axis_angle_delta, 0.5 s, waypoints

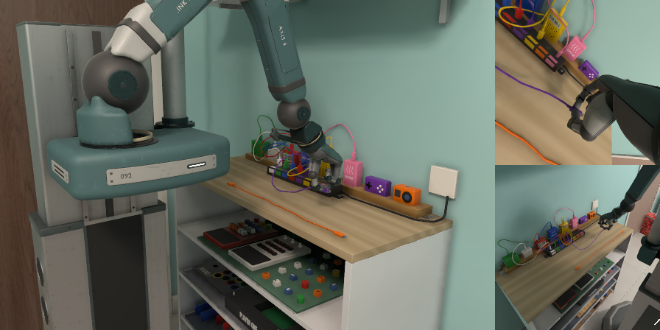R 114 494 56, 4 0 -100, 8 100 0, 0, tips 18 35 106, 21 52 108, 6 45 63. Base. Camera 817 -267 376, -78 58 -24, 59 81 1

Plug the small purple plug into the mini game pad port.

position: 8.1 4.0 -2.0; rotation: -0.10 -0.77 -0.63 4.4; thumb: 0.2 0.8 -0.3; index: 0.0 -0.6 -0.4; middle: 0.0 0.0 0.0
